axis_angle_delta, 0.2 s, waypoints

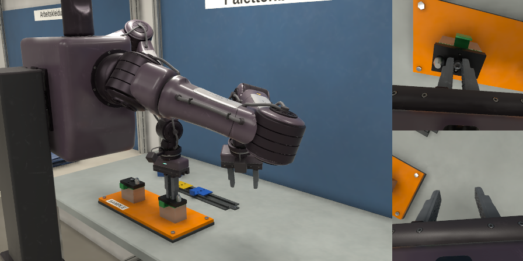R 443 -156 169, 31 25 -92, 63 -78 0, 55. L 336 54 98, 0 0 -100, -21 98 0, 12. Base. Camera -362 -1002 605, 59 78 -23, 79 -61 -3

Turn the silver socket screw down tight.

right position: 0.0 0.0 0.0; rotation: -0.99 0.15 0.04 0.1
left position: 0.0 0.1 0.0; rotation: 0.03 0.03 -1.00 2.0; gripper: 2.7
base: 0.0 0.0 0.0
